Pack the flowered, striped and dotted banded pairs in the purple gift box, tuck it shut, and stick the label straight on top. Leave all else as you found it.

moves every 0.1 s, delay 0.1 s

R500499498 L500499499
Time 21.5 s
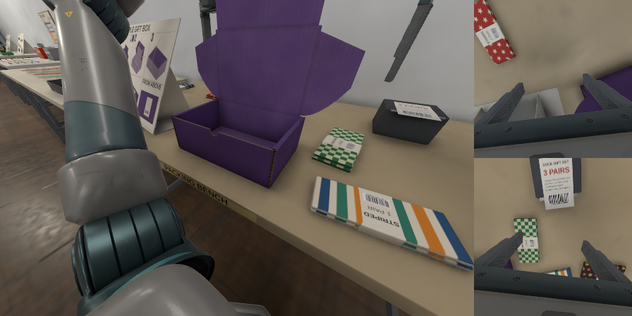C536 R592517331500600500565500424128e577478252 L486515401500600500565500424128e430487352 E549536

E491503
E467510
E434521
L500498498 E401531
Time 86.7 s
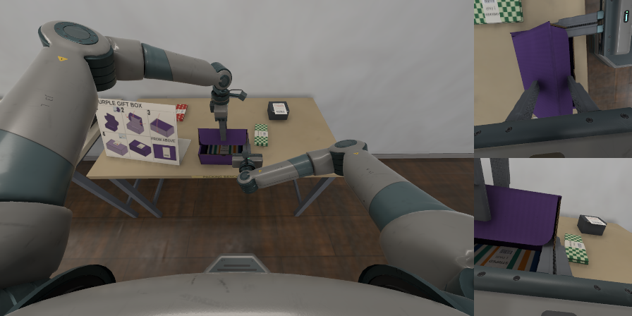C552 R512644392502518598600501498002e588599327 L485631388500600500500500400061e421532340 E500552

L499501499500500500496
hold
R500498499
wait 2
R500498499501499501512
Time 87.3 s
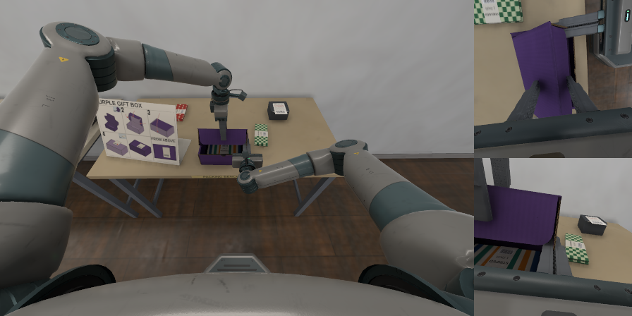C552 R512644391502518598600501498002e589598327 L485631388500600500500500400059e421532340 E500552

hold
hold
hold
R499498492
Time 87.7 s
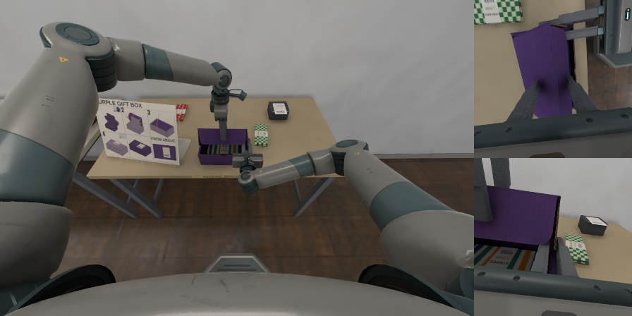C552 R512643391501517598600502499014e589598327 L484631389500600500500500400059e421532340 E500552

R499495479e501502499
R499492462e501505497
R500488445
R502488436500500498500e507525483
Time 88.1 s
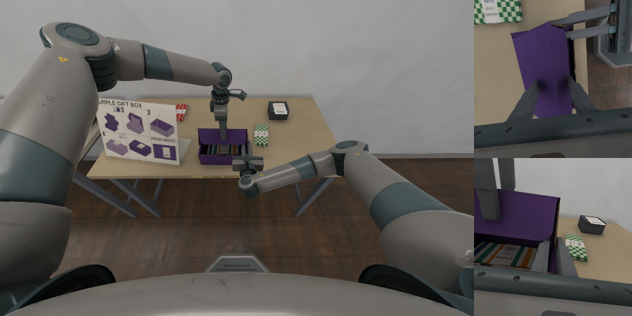C552 R511642384500517599600502499014e589599327 L485631389500600500500500400059e421532340 E500552

R506487436500499495500e513536473
R515488455501498489500e523533469 L499503498502499500500
R526490487501497483500e534518473 L499506495506499500500
R533493516501497478500e540498483 L499511493512499500503
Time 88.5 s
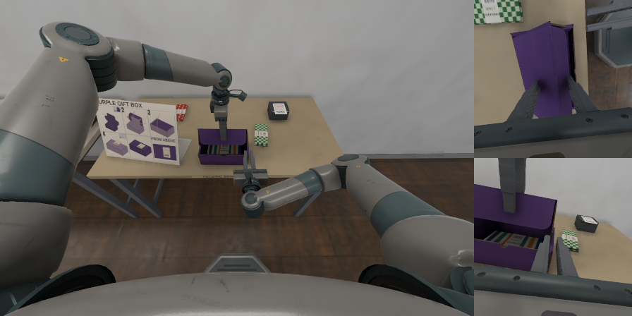C552 R514638367500518598600495501014e593608321 L485631389500600501500501400058e421532340 E500552

R536496534501496476500e538480495 L499515490516499500500
R535497542501496475500e533470503 L499518489519499500500
R534498545501495474500e529463508 L499519488521500500497e492500498
R533498546500495474500e525462509 L499519489521500500500e492509500
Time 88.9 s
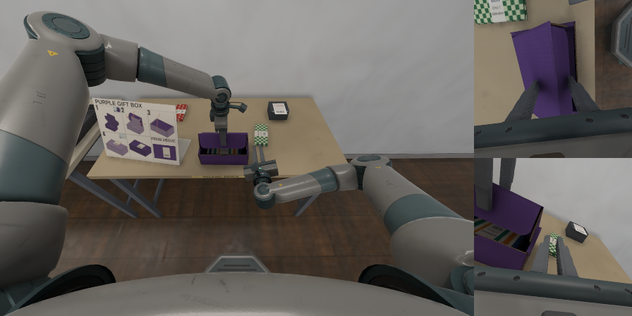C552 R525637377500517599595469505014e605605317 L484636386499598519501519402062e418529339 E500552

R533499546500495474500e521461509 L499520489521500500500e492520502
R532499546500496475500e518463508 L501517488515500499500e490525502
R532499546500496475500e514465508 L501511485504500499500e490521501
R532499547500496475500e511467508 L501505484492500499500
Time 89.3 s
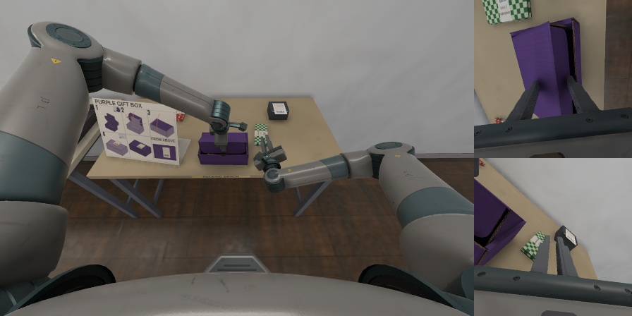C552 R535637392500516599582443510014e612593320 L484642383499592540500540408061e416532339 E500552

R532499547499496474500e509468508 L500501486483500499500
R531499547499495474500e506470508 L499500489478500500500
R531499547500495474500e503472508 L499500492475500499500
R531499546500495475500e501474508 L500503493474500499500
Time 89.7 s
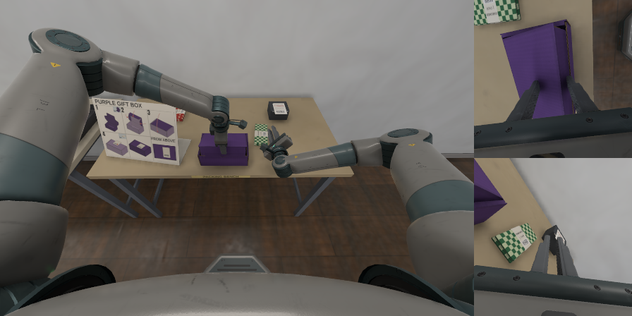C552 R545637407499517599561422513014e615582322 L484642379499597524500524403059e414535339 E500552

R531499547500496475500e497476509 L500506494474499499500
R531499547500496474500 L500509495476500499500
R530499547500496474500 L500510495479500499500
R531498547500496474500e495492505 L500512496483500499500
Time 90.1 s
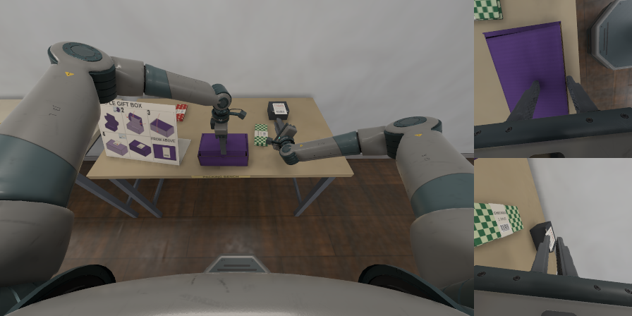C552 R556637423499516599536408516014e615574325 L484644378500600497501497400059e417540340 E500552

R530498546499496475500e494495505 L500514496488500500500
R528498542499496477500e492496506 L500513497492500500500
R522499534500496481500e491498506
R515499523500497486500e493502504
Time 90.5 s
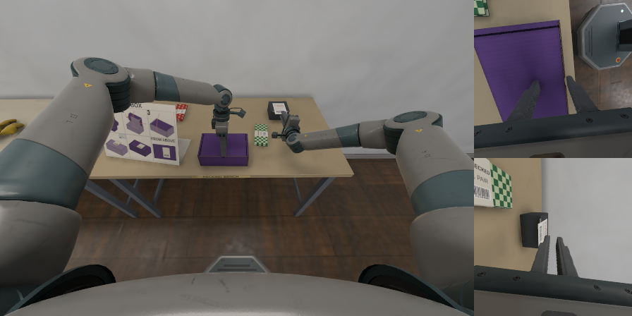C552 R565637438499517599509402517014e614571326 L484648377500599484501484401059e421547341 E500552

R508499512
L500497498
L500488498
L500476500500500499500
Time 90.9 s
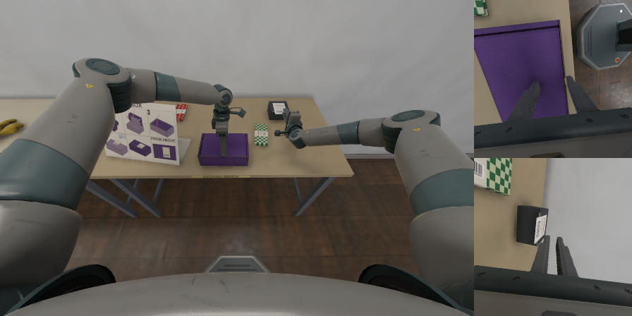C552 R568637443498517599499401517014e613571327 L484648377500599483501483401059e421548341 E500552

L501464504502500499500e499479499
L502458514505500500500
L505458529507500500500
L508463542509500500500
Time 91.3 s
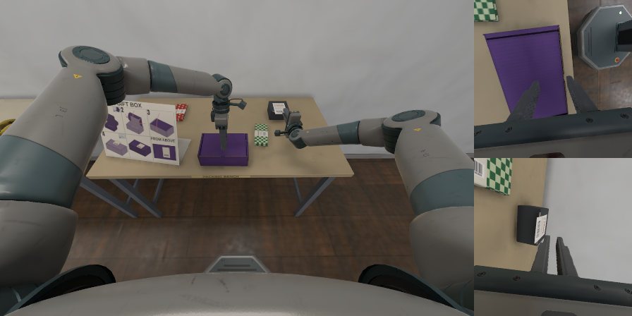C552 R568637442499517599499401517014e613571327 L485637380500599486501486401059e420542341 E500552

L510468552510500500500e527491503
L510475550509500500500e529496503
L508480542508500500500e529498504
L505486529506500500500
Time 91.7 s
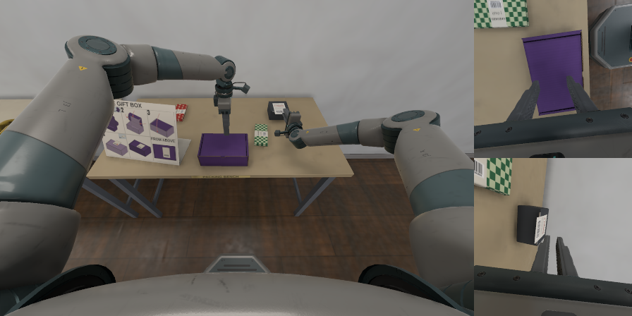C552 R568638442499517599500401517014e613571326 L488628396500600496501496400059e427538341 E500552

R499498499
L500496506
hold
hold
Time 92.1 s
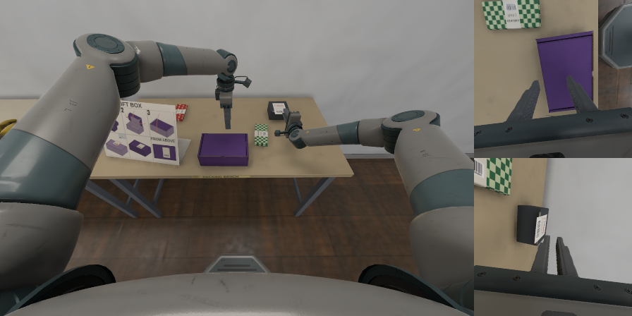C552 R568637443499517599500401517014e613571327 L489626401500600499501499400059e431537342 E500552

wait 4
L498499498
hold
hold
hold
R499506504500500500516 L499499499
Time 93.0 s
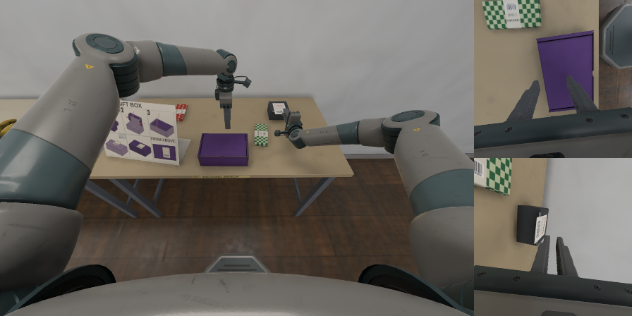C552 R568638443499517599500401517014e613571326 L489626401500600500501500400059e431537342 E500552

R499514509
R499523515
R500526519500501500500
R500525521
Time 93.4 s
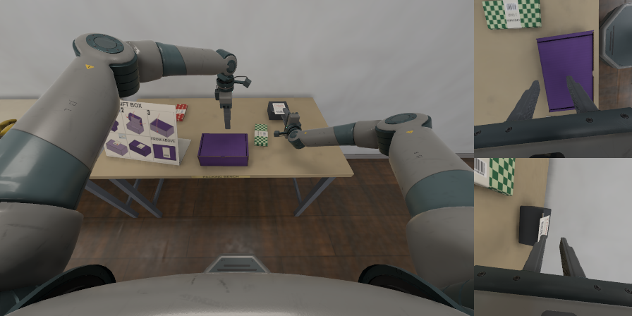C552 R568641445499517599500401517030e610575327 L489626401500600500501500400059e431537342 E500552

R500521521
R500514520
R499508519e472514508
R500503518
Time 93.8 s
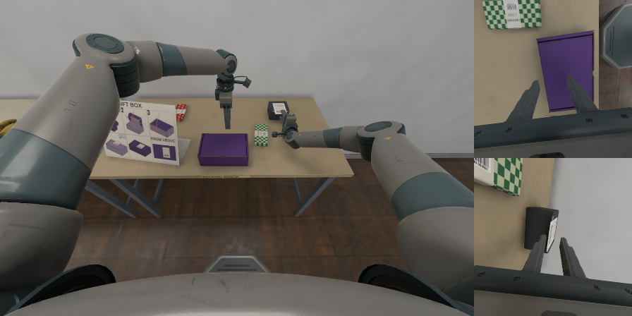C552 R569649452499517599500401517030e602583329 L489626401500600500501500400059e431537342 E500552

R499499516
R500498511
hold
hold
